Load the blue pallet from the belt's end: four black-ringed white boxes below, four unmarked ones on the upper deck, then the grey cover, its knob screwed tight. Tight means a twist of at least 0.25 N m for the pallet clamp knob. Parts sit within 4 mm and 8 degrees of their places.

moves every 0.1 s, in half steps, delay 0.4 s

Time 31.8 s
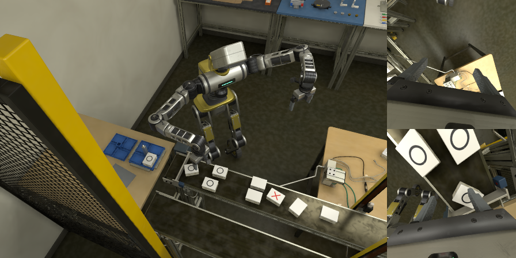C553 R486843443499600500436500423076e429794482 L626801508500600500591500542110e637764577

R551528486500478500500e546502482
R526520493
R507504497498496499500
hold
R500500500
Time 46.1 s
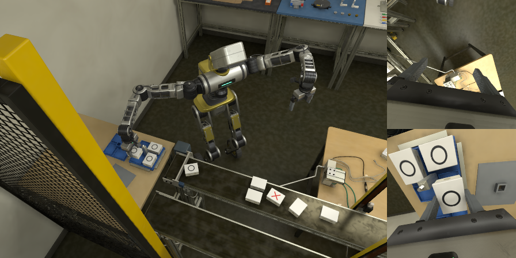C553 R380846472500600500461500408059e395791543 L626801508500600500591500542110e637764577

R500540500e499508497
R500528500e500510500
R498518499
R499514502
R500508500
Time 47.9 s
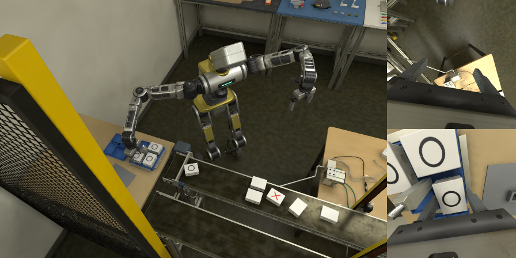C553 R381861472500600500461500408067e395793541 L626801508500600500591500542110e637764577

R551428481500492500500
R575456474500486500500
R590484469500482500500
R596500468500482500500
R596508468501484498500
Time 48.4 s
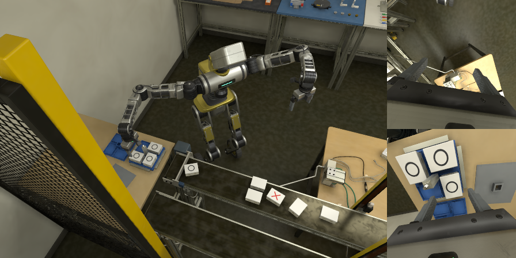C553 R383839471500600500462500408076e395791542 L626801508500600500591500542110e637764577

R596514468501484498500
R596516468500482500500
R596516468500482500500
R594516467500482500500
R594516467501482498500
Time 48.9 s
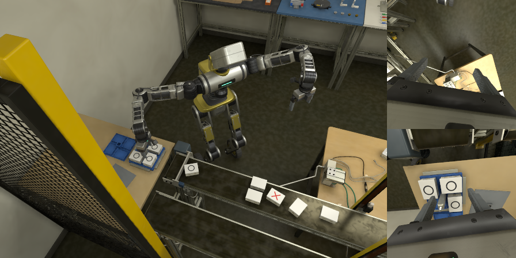C553 R409834462500600500477500403076e396790531 L626801508500600500591500542110e637764577

R596516468499482497500
R596516468498484499500
R594516467500484500500
R594520467500482500500
R590522469500482500500e545508434
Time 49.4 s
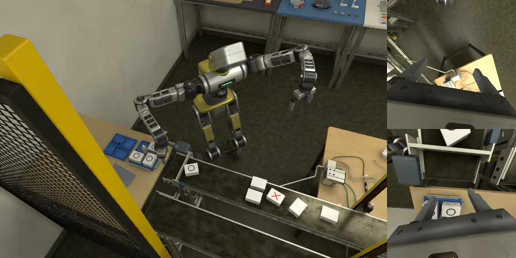C553 R433838454500600500493500400076e400791518 L626801508500600500591500542110e637764577

R574524475500486500500
R554522481498490499500
R528516490
hold
hold
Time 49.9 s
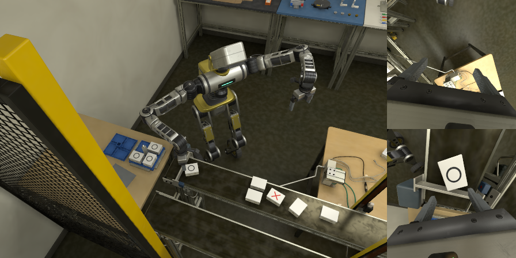C553 R460844446500600500509500400076e411795499 L626801508500600500591500542110e637764577

R499500502
R500502500
R499514502
R499528502
R499534502
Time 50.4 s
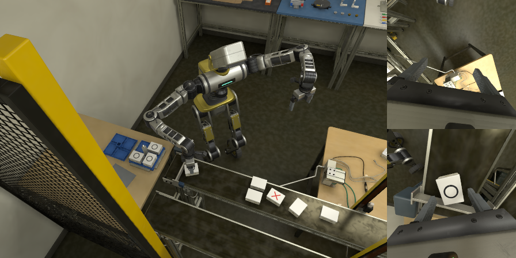C553 R467847443500600500514500401076e416796494 L626801508500600500591500542110e637764577

R500532500
R500526500
R500518500
R500510500
R500504500
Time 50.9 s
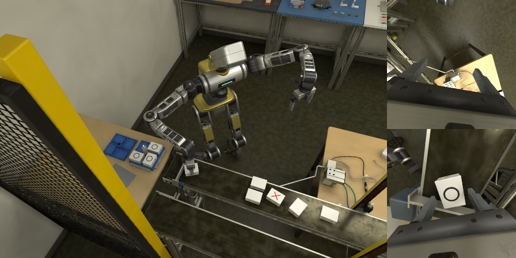C553 R467853444500600500514500401076e415797494 L626801508500600500591500542110e637764577

hold
hold
R500500500500500500474
hold
hold
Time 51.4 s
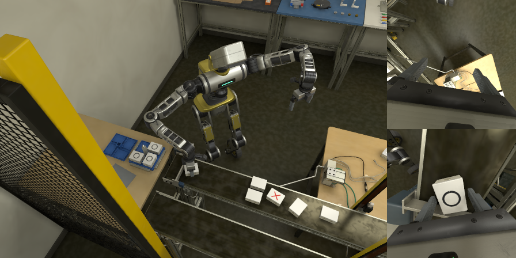C553 R467856444500600500514500401076e415798494 L626801508500600500591500542110e637764577

hold
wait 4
R500470500
R499438502
R488416507500496500500
R476412515500490500500
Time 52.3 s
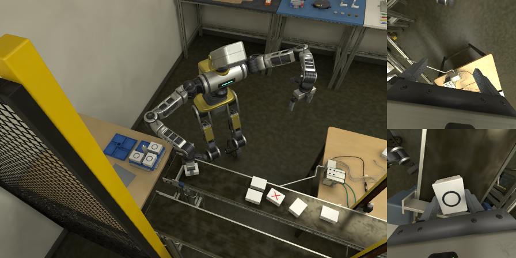C553 R467856444500600500514500401059e415798494 L626801508500600500591500542110e637764577

R451426530502482501500
R432446544502476501500
R421462550500472500500
R417472553500470500500
R416480554502468501500e459498579
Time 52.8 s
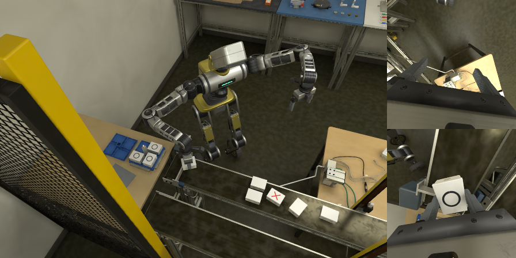C553 R461836447500600500522500402059e411794498 L626801508500600500591500542110e637764577

R416486554502468501500e465502580
R414488553500468500500e472502582
R414488553500468500500e478502584
R414488556502468501500e485490584
R416488554502468501500e491470585
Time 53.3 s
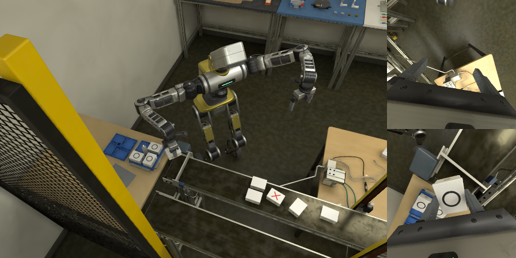C553 R440829460500600500546500411059e401792515 L626801508500600500591500542110e637764577

R414488553500468500500e498456590
R414488553500468500500e505450585
R414490553500468500500
R414498553499468502500
R414512553501468503500
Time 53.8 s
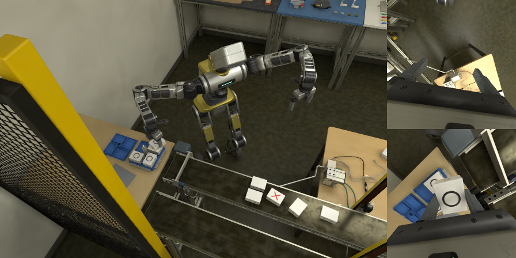C553 R414826476500600500573499431059e395787545 L626801508500600500591500542110e637764577

R422530549502470501500
R446558534500480500500
R471580519499488502500e503522521
R488580507e500520507
R499564502e499518502
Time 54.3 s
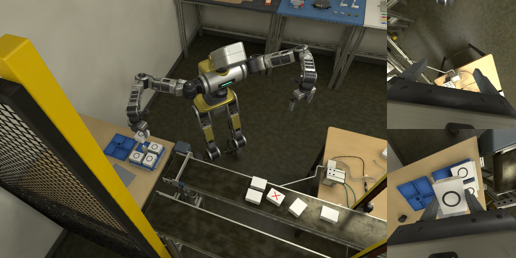C553 R391828491501600500590499456059e398783562 L626801508500600500591500542110e637764577

R503534499e498512499
R501510498500500500500e499500497
R500500500e499500497
hold
hold
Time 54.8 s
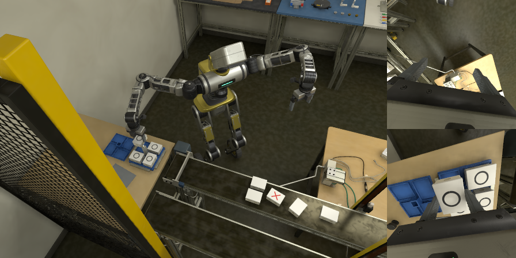C553 R387845493500600500592500461059e398788565 L626801508500600500591500542110e637764577

hold
hold
R503520499
R503540499
R500548500
R500548500
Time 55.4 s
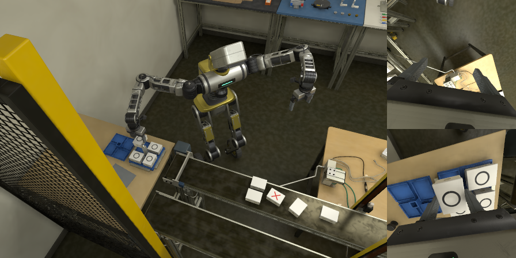C553 R387846493500600500592500461059e398788565 L626801508500600500591500542110e637764577

R500540500
R500530500
R500520500
R500514500
hold
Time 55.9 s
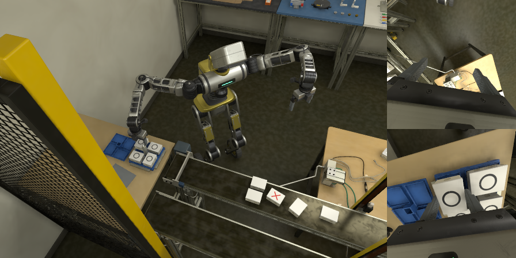C553 R387857493500600500592500461059e398790564 L626801508500600500591500542110e637764577

hold
hold
R500502500500500500510
R500502500500500500508
hold
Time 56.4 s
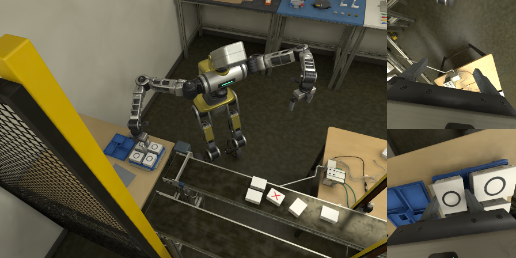C553 R387861493500600500592500461059e397790563 L626801508500600500591500542110e637764577

hold
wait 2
R500466500e502498504
R497434501500502500500e503490509
R489426502500512500500e503486507
R479434503500524500483e501488503
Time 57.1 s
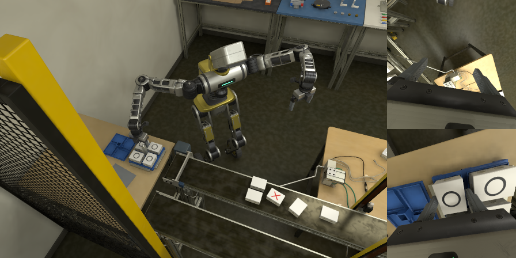C553 R387861493500600500592500461067e397790563 L626801508500600500591500542110e637764577

R471460504500534500500
R466482504500538500500
R465498505503538499500
R466502504500538500500
R465506505500538500500
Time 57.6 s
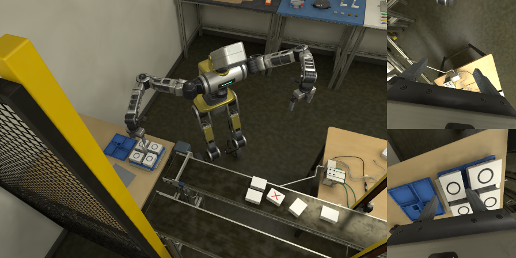C553 R384845493500600499586500449050e398788565 L626800508500600500591500542110e637763577

R467508507500538500500
R466510504500536500500e499506494
R466512504499538502500e497510491
R466514504502538501500
R465514505500538500500
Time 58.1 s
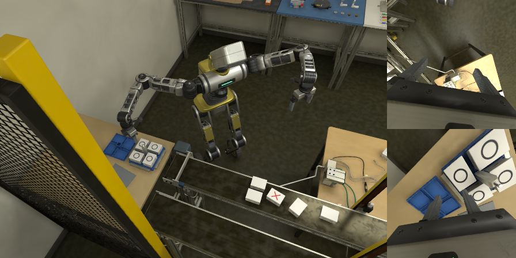C553 R374845495501600500562500421050e398787563 L626801508500600500591500542110e637764577

R465516505500538500500
R468514505499538502500
R468514505499536502500
R465514505500536500500
R466516504500538500500e495514482
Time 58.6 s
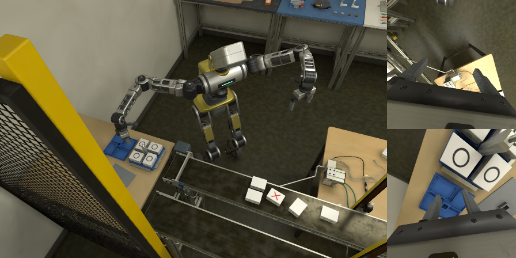C553 R365848496501600500529500404050e397788560 L626801508500600500591500542110e637764577

R466516504500538500500
R465514505500538500500
R467514507502538501500
R468514505501538503500
R469514503499534502500
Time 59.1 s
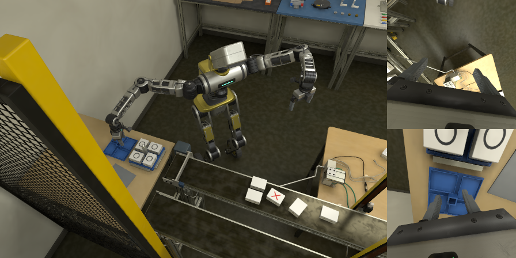C553 R356853497500600500494500400050e396790556 L626801508500600500591500542110e637764577

R479508503500520500500
R493504500500506500500
R500500500
hold
hold
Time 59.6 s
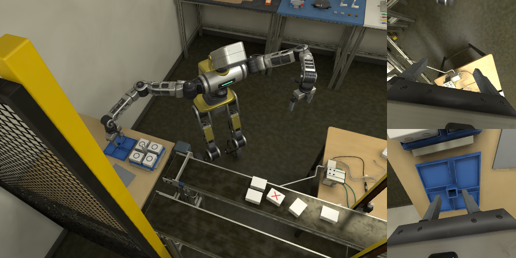C553 R347856499500600500460500408050e395792551 L626801508500600500591500542110e637764577

hold
R502516501
R501532503
R502536501
R500534500
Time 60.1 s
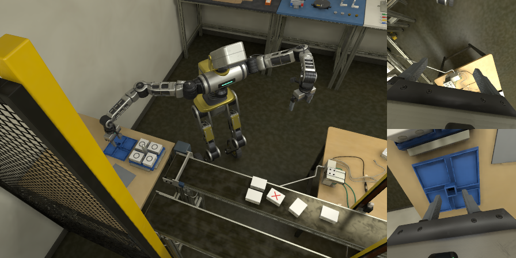C553 R346857499500600500460500408050e395792551 L626801508500600500591500542110e637764577

R500526500
R500518500
R500510500
hold
hold
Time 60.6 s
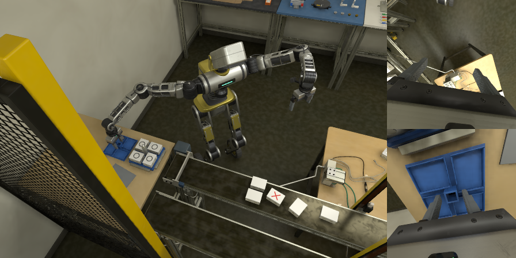C553 R347865499500600500460500408050e395795550 L626801508500600500591500542110e637764577

R500500500500500500470
hold
hold
hold
hold
hold
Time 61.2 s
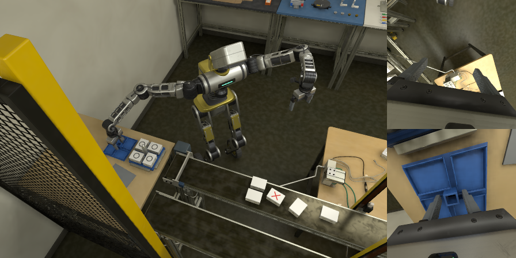C553 R347867499500600500460500408032e395795550 L626801508500600500591500542110e637764577

R500470500e500498507
R500438500
R501414503
R503400499
R511398495
R524406490
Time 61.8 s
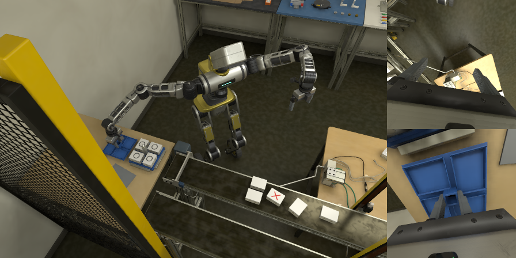C553 R346860499500600500460500408029e395794551 L626801508500600500591500542110e637764577

R548424479e506476516
R571444470e505484518
R585460463e504488515
R592472463
R596482461
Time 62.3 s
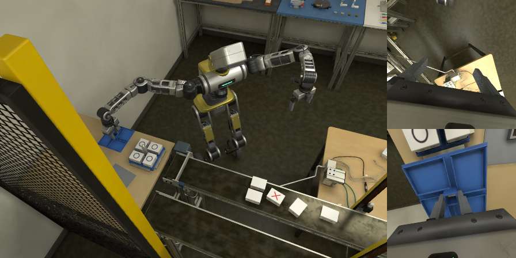C553 R350836498500600500460500408029e396784553 L626801508500600500591500542110e637764577

R594490460
R594496460
R592502460
R574514468e496508481
R551524478e497510483
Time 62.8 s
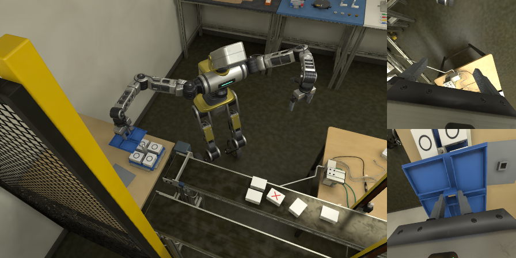C553 R377827486499600500460500408029e397780555 L626801508500600500591500542110e637764577

R526518491e498506492
R508506498
hold
hold
R498514499
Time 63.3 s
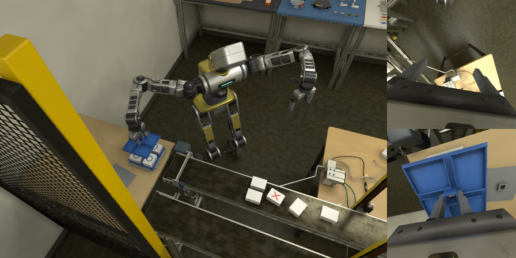C553 R394831479500600500460500408029e396781551 L626801508500600500591500542110e637764577

R498528499500502500500
R498528499
R499522502
R502516501
R500514500
R500514500
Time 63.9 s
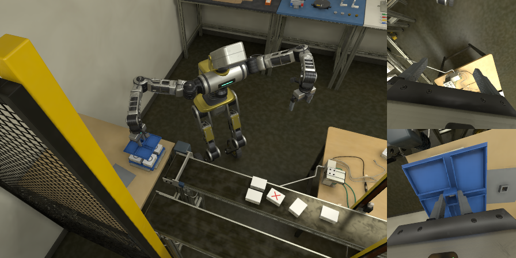C553 R394834479500600500459500409029e396782551 L626801508500600500591500542110e637764577

R500516500
R500522500
R500528500
R500534500
R500538500e498512496
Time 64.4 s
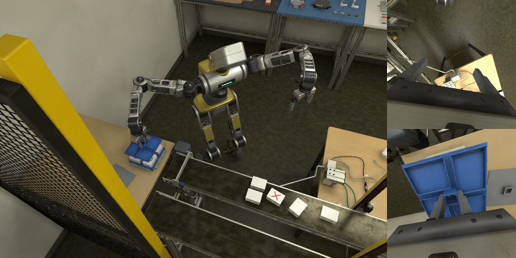C553 R394840479500600500459500409029e396782551 L626801508500600500591500542110e637764577

R500534500
R500524500
R500516500
R500512500
R500506500
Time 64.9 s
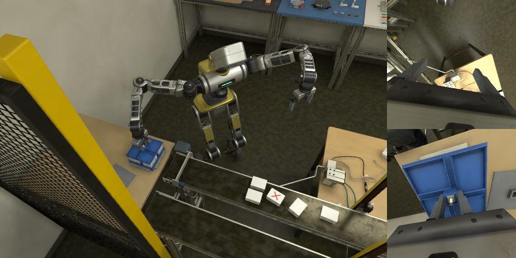C553 R394849479500600500459500409029e396784551 L626801508500600500591500542110e637764577

hold
R500500500
hold
R500500500500500500516
hold
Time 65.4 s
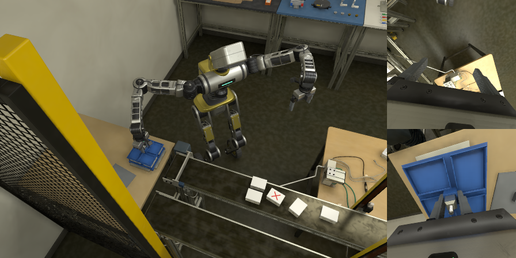C553 R394853479500600500459500409029e396784550 L626801508500600500591500542110e637764577

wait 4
R504470498500498500500
R513444492500494500500
R541450472500482500500
R568468452500470500540
R581488444500466500540e498516438
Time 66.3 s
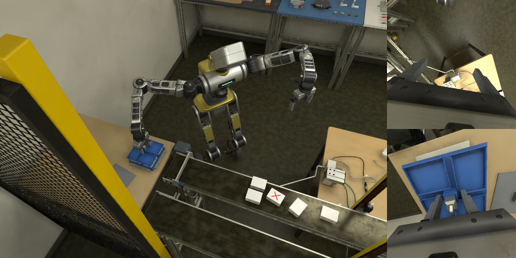C553 R394852479500600500459500409045e396784550 L626801508500600500591500542110e637764577

R584502443500466500533e501522431
R585510441500464500500
R585514441500464500500
R584514443500464500500
R581514444500464500500
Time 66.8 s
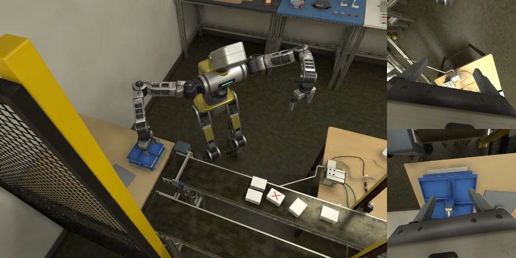C553 R407842470500600500478500402085e396784542 L626801508500600500591500542110e637764577

R571512451500470500500
R553508464498478499500
R529506481498488499500
R509502494500496500500
hold
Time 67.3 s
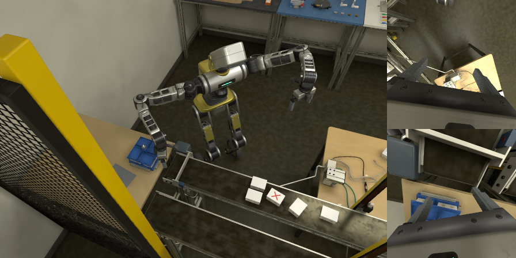C553 R431846455500600500512500401096e400790519 L626801508500600500591500542110e637764577

hold
hold
B505500505
B513500515
B522501526
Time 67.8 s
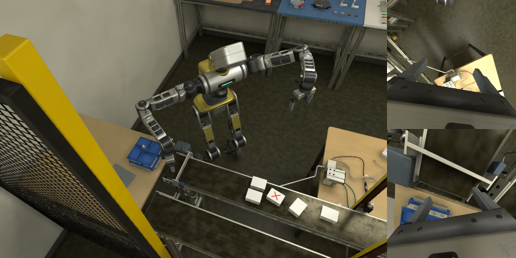C553 R438847449500600500523500403096e403792512 L626801508500600500591500542110e637764577

R504502498 B531501536
R504500498 L502502501 B540501545
B547502554
B553503561
L504500501 B557504567
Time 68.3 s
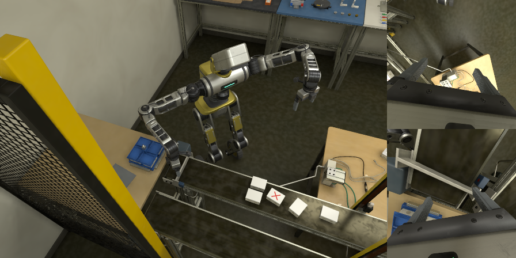C553 R449847439500600500529500404096e408792503 L633801508500600500588500547110e639764577

R503500499 B561504571
B565504575
B567505577
B567505578
B565505577
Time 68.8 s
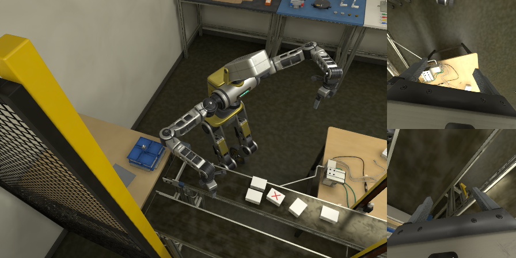C553 R504847400500600500552500415096e451792448 L664801514500600500573500568110e654764583

L499500502 B563505574
B560504570
B556503565
B550503558
R497498501 B543502551
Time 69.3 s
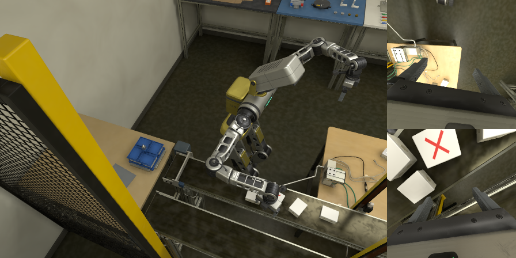C553 R578847374500600500575500434096e513792405 L697801530500600500550500587110e667764593

B536501542
B528501532
B519501522
R496500499 L498500499 B510500512
hold
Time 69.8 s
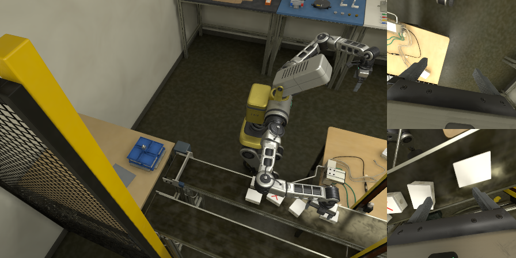C553 R630847370499600500586501450096e556792388 L716801546500600500532500595110e673764601

R496500499 L498498496
hold
hold
hold
hold
